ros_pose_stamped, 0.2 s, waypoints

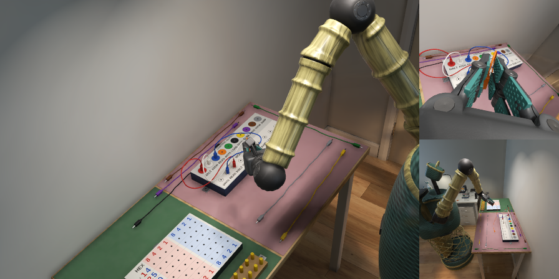R 631 -76 242, 55 -73 -40, -80 -60 -1, 10. Base. Camera 189 974 1270, 37 -67 -65, -90 -42 -9
pose: {position: {x: 0.6315, y: -0.0756, z: 0.2417}, orientation: {x: 0.745, y: -0.379, z: 0.492, w: 0.243}}
gripper: {position: 0.0098}
base: {forward: 0.0000, left: 0.0000, turn_left: 0.000}

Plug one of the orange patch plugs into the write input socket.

pose: {position: {x: 0.6738, y: -0.0695, z: 0.2005}, orientation: {x: 0.712, y: -0.326, z: 0.568, w: 0.254}}
gripper: {position: 0.0000}
